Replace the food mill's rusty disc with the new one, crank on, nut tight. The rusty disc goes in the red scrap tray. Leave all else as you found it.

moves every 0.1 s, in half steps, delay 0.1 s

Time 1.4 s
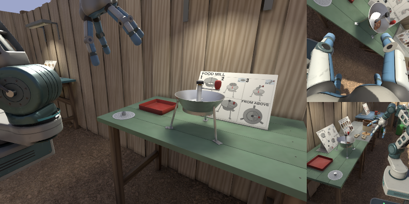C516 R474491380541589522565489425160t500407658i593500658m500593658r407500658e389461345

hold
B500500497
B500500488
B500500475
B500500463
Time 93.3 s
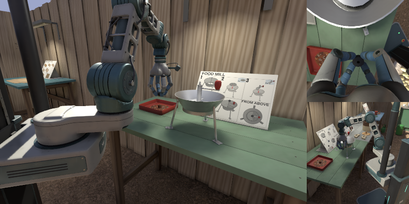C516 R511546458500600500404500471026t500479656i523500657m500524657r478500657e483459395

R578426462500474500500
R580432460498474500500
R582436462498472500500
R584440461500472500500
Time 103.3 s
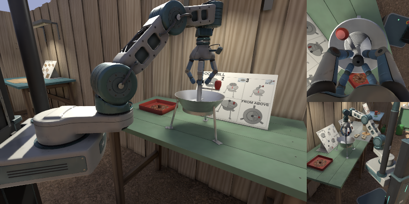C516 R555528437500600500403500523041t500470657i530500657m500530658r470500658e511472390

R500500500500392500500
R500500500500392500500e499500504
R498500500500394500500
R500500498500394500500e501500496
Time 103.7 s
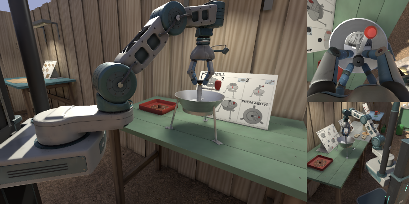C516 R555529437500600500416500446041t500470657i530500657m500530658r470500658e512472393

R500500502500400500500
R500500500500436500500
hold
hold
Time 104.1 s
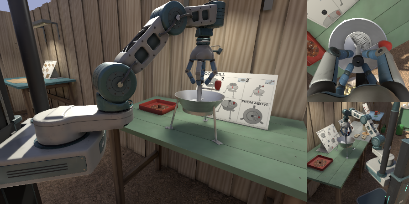C516 R555529437500600500459500409041t500470657i530500657m500530658r470500658e512472393

hold
R500498500500504500500t500504500i495500500m500495500r505500500
R500498500500506500500i491500500
R500498500500514500500t500504500i496500500m500495500r505500500
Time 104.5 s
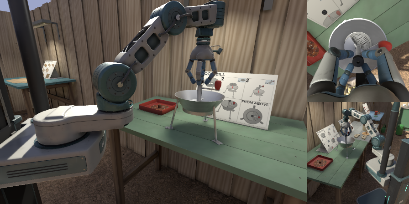C516 R555529437500600500458500409039t500471657i529500657m500529658r471500658e512472393

R500500498500528500500t500504500i496500500m500495500r505500500
R500500500500560500500t500504500i501500500m500498500r505500500
R500500500500592500500t500502500m500500499r500500499
R500500500500608500500t500508496i486500494m500485493r514500493
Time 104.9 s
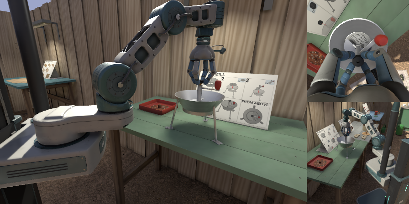C516 R555528437500600500430500428031t500476658i526500658m500526658r475500658e512472392

R500500500500610500500t500516491i471500485m500471485r527500485
R500500500500610500500t500523487i463500477m500463477r536500478
R500498500500610500500
R500498500500610500500
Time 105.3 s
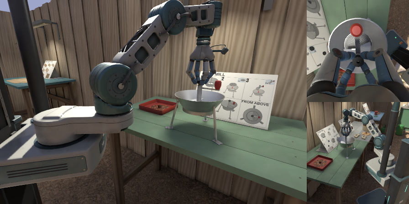C516 R555529437500600500400500502027t500478656i523500657m500523657r478500657e511472389

R500498500500610500500t500521488
R498498500500610500500
R498498500500610500500
R498498500498610500500
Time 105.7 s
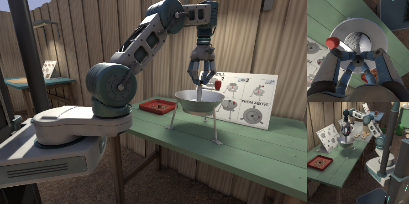C516 R555529437499600500434499575026t500478656i523500657m500523657r478500657e509472387

R498498500498610500500
R498498502500610498500
R500498502500608498500
R500498500500608500500
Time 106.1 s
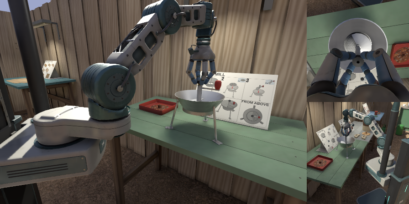C516 R555529437500600500510500600026t500478656i523500657m500523657r478500657e506472386

R500498502500610500500
R500498502500610500500
R500496502500610500500e492508517
R500498502500610500500
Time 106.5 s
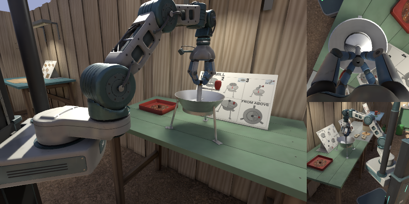C516 R555529437500600500579500561026t500478656i523500657m500523657r478500657e504471386

R500498502500608500500
R500498502500608500500
R500498502500610500500
R500496502498610498500
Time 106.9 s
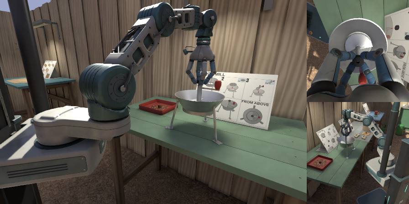C516 R555529437499600500599501484026t500478656i523500657m500523657r478500657e503473390

R502496502498610500500
R502496502500610500500
R502496500500610498500
R500496500498610498500
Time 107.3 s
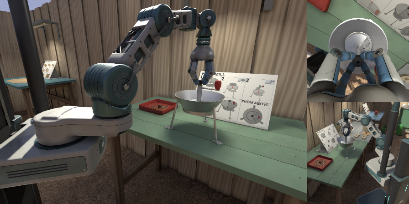C516 R555529437499600500564501423026t500478656i523500657m500523657r478500657e502473396

R500496500500608500500e501496524
R502496500500608500500i464500477m501465478
R500496500500610500500
R500496500498610500500e499496524
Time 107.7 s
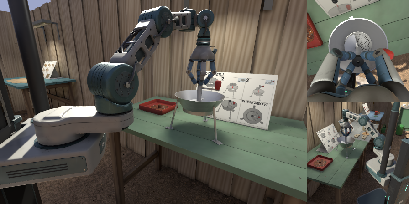C516 R555529437499600500477500403026t500478656i523500657m500523657r478500657e502473402

R500496500498610500500e498498516
R500496500500610498500t500521489m501465478e497496504
R500496500500602498500m501465478e498498500
R500496500500564500500m501465478
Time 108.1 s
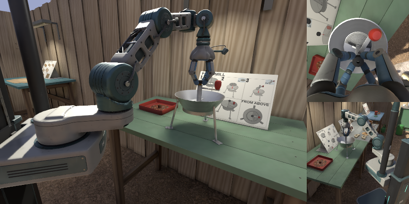C516 R555529437500600500414500450026t500478656i523500657m500523657r478500657e502473405

R500496500500524500500m501465478
Rm501465478
Ri464501476m501465478r534501478
Rt500516492i472501484m501473485r527501485
R500498500500496500500t500505498i490500496m500490496r509500496
